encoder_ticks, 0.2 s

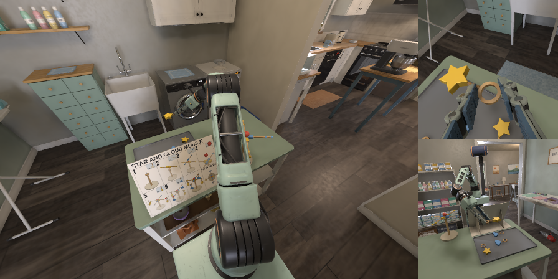R joints 20 54 -1 64 60 53 81, 780 -84 1091, 56 51 -65, 68 -73 1, 35. Torso joints 449. Base. Head -27 44. Camera -6 98 1589, 64 -33 -70, -45 -89 0
2281,2660,2036,2782,2729,2652,2971,35,449,0,0,2048,1742,2549

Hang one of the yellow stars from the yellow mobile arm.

2347,2662,2048,2785,2727,2673,2851,21,449,0,0,2048,1742,2549
